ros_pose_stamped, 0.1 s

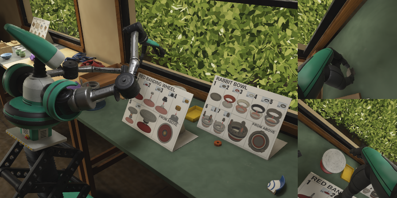R 581 -290 1152, 1 0 -100, 99 -12 1, 96, tips 15 -22 117, 21 117 119, 4 116 119, -13 117 115, -29 114 95. L 717 0 822, 0 24 -97, -100 -5 -1, 12, tips 15 -28 124, 15 -65 125, 7 -45 62, -10 -43 56, -22 -42 51. Base. Camera -593 -1348 1713, 65 61 -45, 66 -75 -6
right_pose: {position: {x: 0.5812, y: -0.2898, z: 1.1522}, orientation: {x: 0.747, y: 0.665, z: 0.003, w: 0.003}}
right_gripper: {position: 0.0960}
right_thumb: {thumb_x: 0.0152, thumb_y: -0.0222, thumb_z: 0.1172}
right_index: {index_x: 0.0208, index_y: 0.1166, index_z: 0.1193}
right_middle: {middle_x: 0.0039, middle_y: 0.1165, middle_z: 0.1190}
right_ring: {ring_x: -0.0126, ring_y: 0.1169, ring_z: 0.1155}
right_little: {little_x: -0.0285, little_y: 0.1139, little_z: 0.0953}
left_pose: {position: {x: 0.7168, y: 0.0002, z: 0.8216}, orientation: {x: -0.718, y: 0.685, z: 0.085, w: 0.086}}
left_gripper: {position: 0.0123}
left_thumb: {thumb_x: 0.0149, thumb_y: -0.0277, thumb_z: 0.1239}
left_index: {index_x: 0.0152, index_y: -0.0651, index_z: 0.1253}
left_middle: {middle_x: 0.0068, middle_y: -0.0449, middle_z: 0.0623}
left_ring: {ring_x: -0.0096, ring_y: -0.0426, ring_z: 0.0560}
left_little: {little_x: -0.0219, little_y: -0.0419, little_z: 0.0508}
base: {forward: 0.0000, left: 0.0000, turn_left: 0.000}

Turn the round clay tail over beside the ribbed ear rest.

right_pose: {position: {x: 0.5811, y: -0.2897, z: 1.1523}, orientation: {x: 0.747, y: 0.665, z: 0.003, w: 0.003}}
right_thumb: {thumb_x: 0.0147, thumb_y: -0.0225, thumb_z: 0.1166}
right_index: {index_x: 0.0213, index_y: 0.1192, index_z: 0.1164}
right_ring: {ring_x: -0.0125, ring_y: 0.1165, ring_z: 0.1161}
right_little: {little_x: -0.0285, little_y: 0.1141, little_z: 0.0955}
left_pose: {position: {x: 0.7167, y: 0.0000, z: 0.8217}, orientation: {x: -0.718, y: 0.686, z: 0.085, w: 0.086}}
left_gripper: {position: 0.0210}
left_thumb: {thumb_x: 0.0150, thumb_y: -0.0222, thumb_z: 0.1239}
left_index: {index_x: 0.0153, index_y: -0.0713, index_z: 0.1253}
left_middle: {middle_x: 0.0068, middle_y: -0.0439, middle_z: 0.0683}
left_ring: {ring_x: -0.0096, ring_y: -0.0396, ring_z: 0.0590}
left_little: {little_x: -0.0219, little_y: -0.0409, little_z: 0.0518}
base: {forward: 0.0001, left: 0.0000, turn_left: 0.000}
